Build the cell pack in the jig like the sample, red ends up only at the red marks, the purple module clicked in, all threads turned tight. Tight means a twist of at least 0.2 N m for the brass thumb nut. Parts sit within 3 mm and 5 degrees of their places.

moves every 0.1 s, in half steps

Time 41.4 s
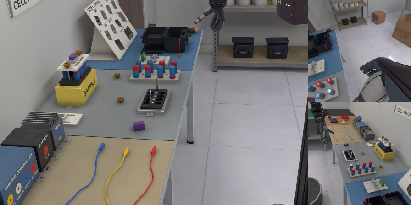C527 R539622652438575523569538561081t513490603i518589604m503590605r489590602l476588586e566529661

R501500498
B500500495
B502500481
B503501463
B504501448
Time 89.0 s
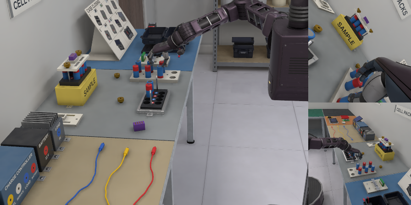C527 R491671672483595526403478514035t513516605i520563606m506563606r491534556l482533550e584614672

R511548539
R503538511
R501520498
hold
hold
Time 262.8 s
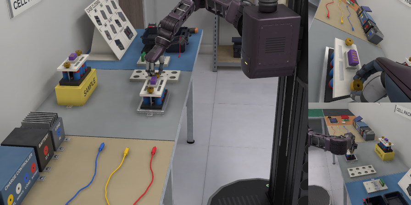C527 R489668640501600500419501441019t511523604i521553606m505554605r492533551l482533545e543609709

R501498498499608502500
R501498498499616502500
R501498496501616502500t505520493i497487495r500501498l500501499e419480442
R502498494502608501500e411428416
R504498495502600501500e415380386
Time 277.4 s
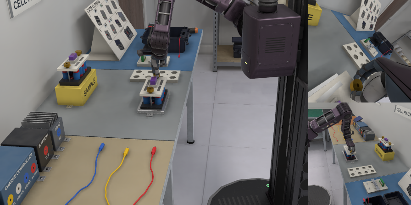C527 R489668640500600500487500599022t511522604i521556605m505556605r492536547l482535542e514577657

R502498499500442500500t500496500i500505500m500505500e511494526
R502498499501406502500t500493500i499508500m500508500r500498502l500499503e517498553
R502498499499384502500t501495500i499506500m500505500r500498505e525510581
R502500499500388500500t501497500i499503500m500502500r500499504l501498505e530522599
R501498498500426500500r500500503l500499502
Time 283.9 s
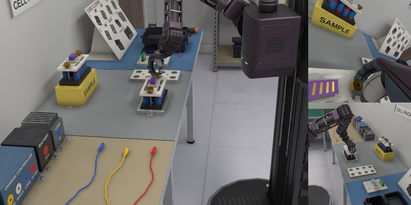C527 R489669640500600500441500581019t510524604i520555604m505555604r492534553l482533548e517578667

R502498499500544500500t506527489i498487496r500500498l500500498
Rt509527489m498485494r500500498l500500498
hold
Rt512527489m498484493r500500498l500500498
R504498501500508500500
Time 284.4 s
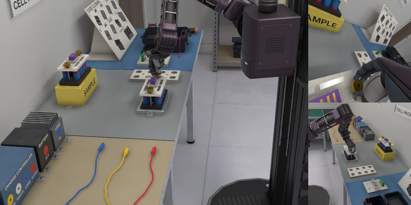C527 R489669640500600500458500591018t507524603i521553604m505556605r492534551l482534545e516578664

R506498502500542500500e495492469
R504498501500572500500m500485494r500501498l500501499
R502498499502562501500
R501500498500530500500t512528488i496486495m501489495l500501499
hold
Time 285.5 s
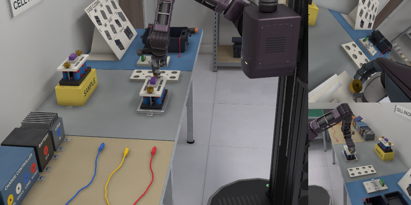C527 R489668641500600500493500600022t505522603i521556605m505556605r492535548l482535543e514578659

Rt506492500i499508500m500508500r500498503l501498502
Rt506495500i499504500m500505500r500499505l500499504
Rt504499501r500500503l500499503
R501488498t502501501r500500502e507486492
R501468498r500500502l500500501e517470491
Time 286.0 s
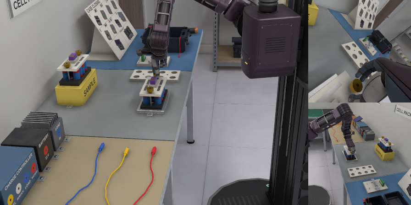C527 R489668640500600499493501600035t512515604i520563605m505563605r492534552l482533547e514577658

R502452499l500500501e524462497
R504448499r500500502e525464501
R502460499r500500502l501500503e520472502
R501478498
Rl500500501
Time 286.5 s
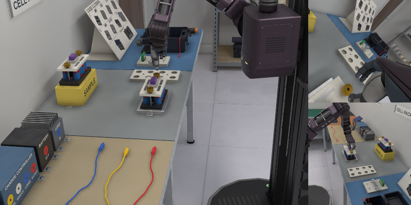C527 R489659640500600499493501600034t512516605i520563605m505563605r492533555l482533550e519570658

Rt501500500l500500501
hold
B500500501
B500500510
B500499527
B500498545
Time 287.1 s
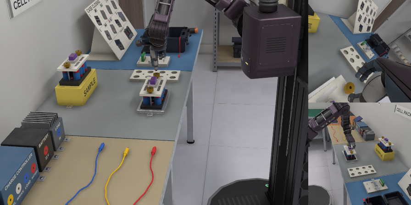C527 R488658637500600499490501599034t513516605i520563605m505563605r492533555l482533550e517570655

B501498556
B501498562
B500498560
B500499550
B500499535
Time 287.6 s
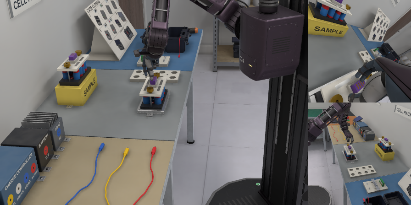C527 R483659614500600500469500595034t513516605i520563605m505563605r492533555l482533550e508570638

B500499516
hold
hold
hold
hold
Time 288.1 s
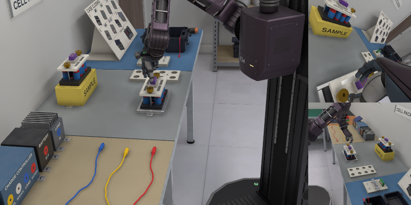C527 R483658611500600500467500594034t513516605i520563605m505563605r492533555l482533550e507570635

R501500496500484500500
R501502496500468500500
R503504497500460500500
R504504495500460500500
R504504495500460500500
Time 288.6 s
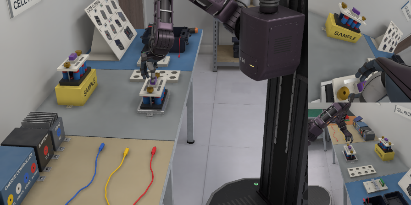C527 R483659610500600499446501584034t513516605i520563605m505563605r492533555l482533550e507569638

R502502494502458501500
R502502494499458502500
R502502494499458502500e500504527
R504504495500458500500
R504504495500460500500e496510532
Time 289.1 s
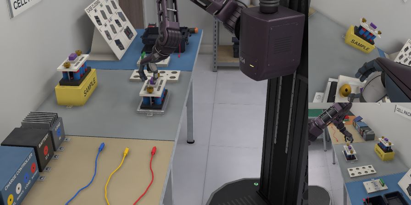C527 R483660609500600500420500560034t513516605i520563605m505563605r492533555l482533550e508569643

R502504494500460500500
R502504494500460500500e497514539
R501504496502458501500
R503504497500458500500e499518546
R503504497500460500500e498520547
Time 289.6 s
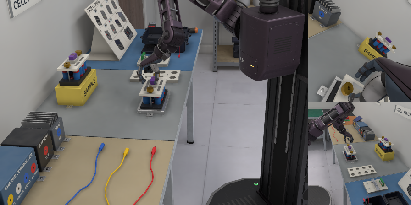C527 R483661608500600500404500528034t513516605i520563605m505563605r492533555l482533550e507572652

R504504495500462500500e496530553
R502506494500466500500e495536551
R501506496500474500500e495538544
R501504496500486500500
hold
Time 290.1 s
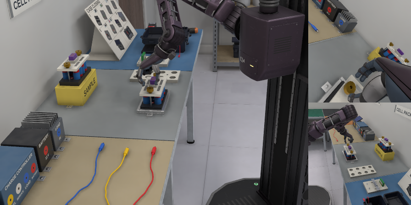C527 R483663608500600500400500504034t513516605i520563605m505563605r492533555l482533550e506579662

hold
hold
hold
R501510498e493516504
R499522496e485528502
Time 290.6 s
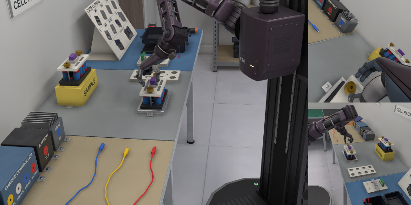C527 R483663607500600500400500504034t513516605i520563605m505563605r492533555l482533550e506580662

R499528496e482534503
R499526498e486530506
R501516498
hold
hold
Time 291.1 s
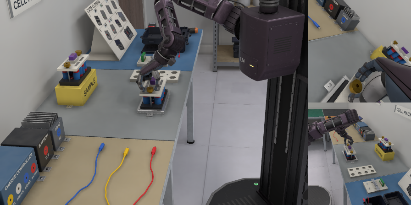C527 R483668607500600500400500504034t513516605i520563605m505563605r492533555l482533550e503586662

hold
hold
R502498499499496502500
R502498499499486502500
R504500499500452500500e516538572
R502500499500416500500e532576614
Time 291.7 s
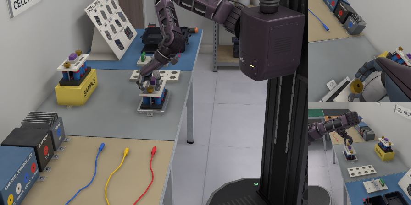C527 R483668607500600500401500483034t513516605i520563605m505563605r492533555l482533550e504588667

R501500502500394500500e548594630
R501498504500390500500e552580604
R500498500500398500500
R501498498499408502500
R499498498498416501500e512504514
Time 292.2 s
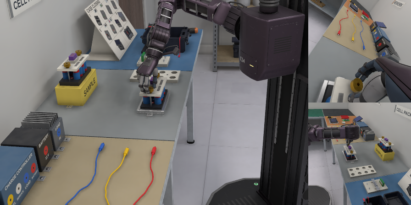C527 R483668607500600501447501415034t513516605i520563605m505563605r492533555l482533550e513602687

R498500499499418502500e502520507
R498500499500418500500e493540502
R501500498500414500500e485548493
R501498496500402500500
R503498497500390500500
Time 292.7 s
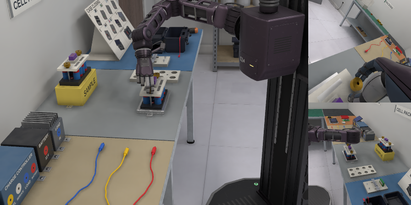C527 R483668608499600501509501400034t513516605i520563605m505563605r492533555l482533550e510610686

R503498497498384499500
R501500496498384499500e448506424
R501500496500384500500e451484414
R501498496502402501500e461466417
R502498499502440501500
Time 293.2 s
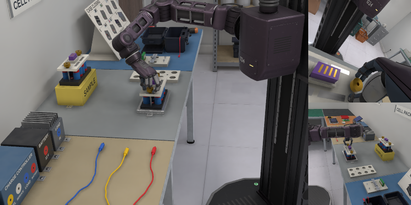C527 R483668607500600500588500453034t513516605i520563605m505563605r492533555l482533550e499609668

hold
R503500503500496500500
R502500501
hold
hold
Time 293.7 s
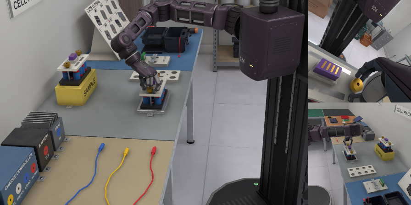C527 R483668607500600500590500457034t513516605i520563605m505563605r492533555l482533550e498608665

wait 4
R505498497t500505500i500496500m501496500
R507498496500502500500
R507498496500504500500t500505500i500496500
R505500497500508500500t500504500i500496500m500496500
R502500499499514502500t500503499i499500500m499500500l500500499
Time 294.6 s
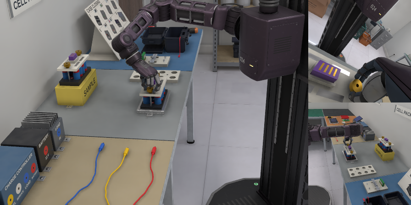C527 R483668607500600500589500455026t513520605i520558605m506558605r492533555l482533550e498608666

R502500499499526502500t501510497i499497499m499497499r500501498l500500498
R502498499500558500500t501518495i499494499m499494498r500500497e521494542
R502498499500590500500t502521493i499492498m500492497l501500498
R502498499500608500500i499492498r500500498l501500498e546486575
R502498499500612500500t504520493i499489497m500492497r500500498
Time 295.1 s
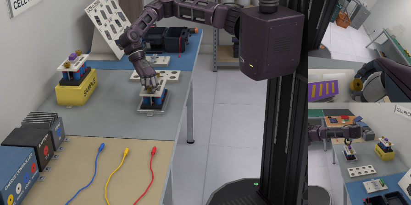C527 R483669607499600501553501415019t510524603i520557605m505556604r492533553l482533548e504606677

R502498499498610499500t505516495i499491498m500493498r500500498l500500498e546496562
R502498499498604501500t506519494i498490497m500492497r500500498l500500498
R502498499499596502500t506518495m500493498r500500498
R503498497500590500500t506510498i498495499m500496499r500500498l500500498e522502525
R503498497498588499500t506511497r500500498e514524521
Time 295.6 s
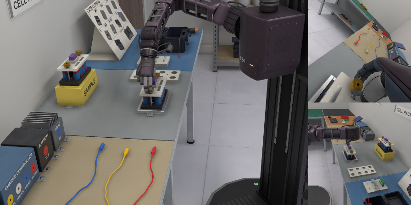C527 R483669607499600501472501404020t510523604i520556605m505555604r492533550l482533545e513604687

R502500499498592499500r500501498l500501498
R501498498500596500500t507512497
R501498496500604500500
R501498496499612502500
R501500496499614502500t507511497r499501499l500501499e444476418
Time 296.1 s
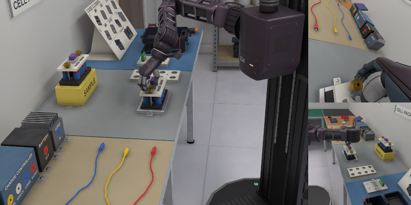C527 R484668607500600500411500455020t511523604i519557605m505556605r492534548l482534543e509608684

R502500494500614500500e440424381
R499498498502586501500e459412393
R498498501504546501500i499494498m499493498r500501500
R499498504t503514496i499494498m499491497
Rt500514496r500501500
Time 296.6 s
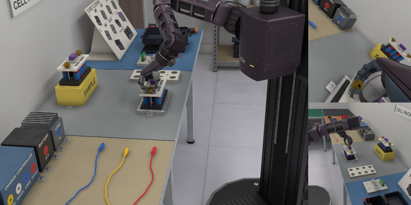C527 R483668606500600499401500510019t517525604i519554604m505557605r492536547l482535543e501596666

Rt499515495i500494498m500490496
R501498502502512501500t498515496e498482479
R501500502502548501500e493442427
R503498503502572501500t497514496i499495499m500491497e494426398
R503498505504558501500t497512496i499496499m500493497
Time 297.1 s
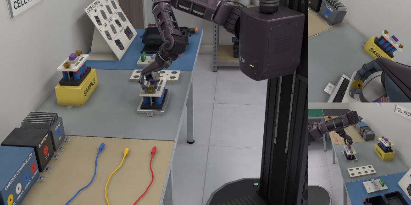C527 R483669606500600499406500535018t515525604i520554604m505557605r492536547l482535542e500588655

R503498505t499510497i499497500m500493498
Rt501508498i499499500m500494498
Rt501508498m499493498
Rt501508498e501494496
R503500503501530498500t500514496i499495498m499491497l500500501e502482467
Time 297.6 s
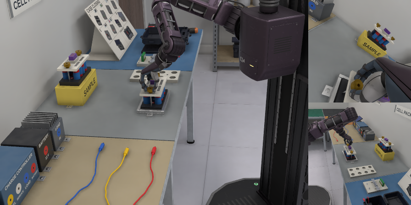C527 R483668607499600499411500545020t514523604i520555605m505557605r492536547l482535542e500585651

R503500503501568498500t500518494i499492497m500490496e507460423
R504500501502570501500e510462419
R502498499502540501500t501519494
Rt504519494i498492498
hold
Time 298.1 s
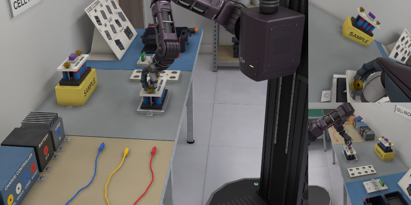C527 R483668607500600499432500573019t510524604i521555604m505556605r491536547l481535543e501580639

hold
R504498501502498501500t504513497i498495499m499493498e502492492
R504498501502496501500t501503500i500499500m500498500e505488491
R502498501502488501500t500498500i500501500m500502500e506488495
R502500501500478500500t499497500i500503500m500504500
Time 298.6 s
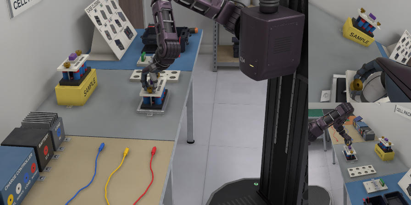C527 R483668607499600500430500571021t511522605i521556605m505557605r491536547l481535543e502578638

R502500501500462500500t500494500i500506500m500506500r500500501l500500501
R502500501500448500500t501494500i499507500m500504500l500499503
R502498499502438501500t501496500i499504500r500498505
R502498499502440501500m500501500r500499503l501498504
R501498496500460500500t501500500r500497504l501500502
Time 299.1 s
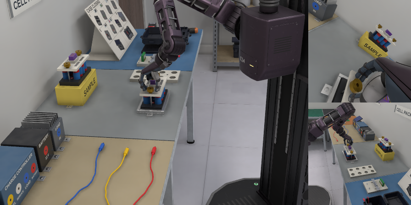C527 R484668607500600500407500536033t512516605i520562605m505562605r492534551l481534546e503577646

Rr500498503
R501498498500496500500r500499503l500500501
hold
Rl500500501
R502500499t500512500i500489500m500489500r500501502l501499502
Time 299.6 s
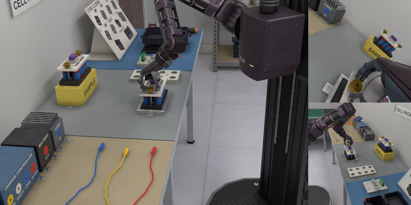C527 R483668607500600500404500529034t512516605i520562605m505562605r492533554l482534548e503577648

Rt501507499i500497500m500497500r500501501
Rt500504500i500497500m500497500
Rt500501500i500499500m500499500
Rt501513497i499492498m500493498r500500499l500500499
Rt502524492i498487497m499488496r500500497l500500498
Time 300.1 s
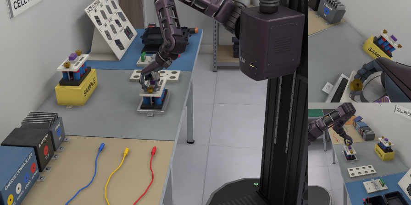C527 R484668607500600500404500529021t512522605i520556605m505556605r492534555l482533550e503577648

Rt504530488i498485495m499486494
Rl501500498
R502498499500520500500t504529488i498485495m500487494r500500498l501500498
R502498501500556500500r500500498
R502498499500564500500r500500498l500500498
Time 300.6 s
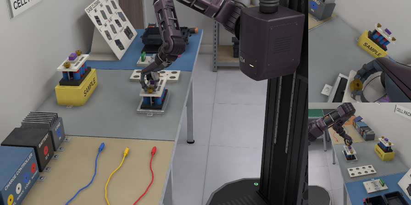C527 R484668607500600500413500549019t509524604i520555605m505555605r492534551l483533547e502578645

R502498499500542500500
Rt508526490i498487496m499487495r500500498l500500498
Rt510528488i498486495m499485494r500500498
Rt511528488l500501498
R502498499502506501500m500487494r500501498
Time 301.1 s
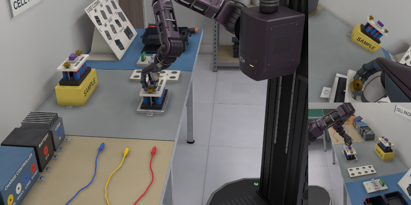C527 R484668607500600500419500559017t509524604i521555605m504554605r492534549l482533544e502579642

R502498499500536500500e505488464
R502498499500564500500e508482440
R501498496500556500500
R501498498500528500500t510528488i496484495m500488495r499501499l500501499
hold
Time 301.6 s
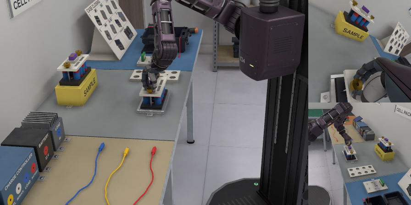C527 R484668607500600500442500582017t510525604i521555605m504554605r492535547l482534543e502577634

R502498499
hold
R502498499500514500500e504496487
R502498499500542500500e507494469
R502498499500550500500
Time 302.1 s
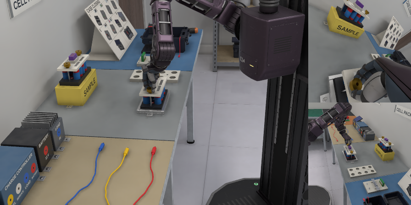C527 R484668607500600500457500590018t510525604i520556606m504554605r491535547l482535543e503576631

R502498499500532500500t510528488i497483493r500501500
R502498499
hold
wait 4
R501496498
Rt511528487
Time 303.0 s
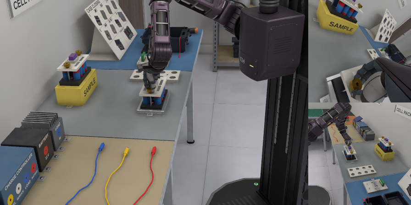C527 R484668607500600500464500593018t511524604i520556605m504553605r491536547l482535543e503576629

hold
hold
R502498499500500500500t506515496i498491498m500494498
R501498498500496500500t499500500i500499500m500499500
R501496498500488500500t499498500i500502500m500502500
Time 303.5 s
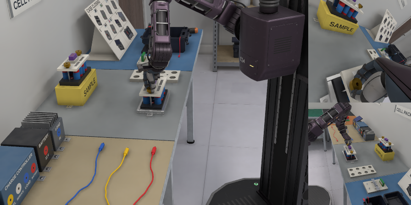C527 R484668607500600500463500593019t511523604i520556606m504554605r491536547l482535543e503576630

R502498499499476502500t500496500i500504500m500504500
R502498499499442502500t501492500i500508500m500508500r500500501l500500501
R502498501502408501500t502493500m501509500r500497503l500499504e501492551
R502498501502386501500t502496500i500502500m501505500r500498505e497504585
R502500501500388500500m501501500r500499503e495520605
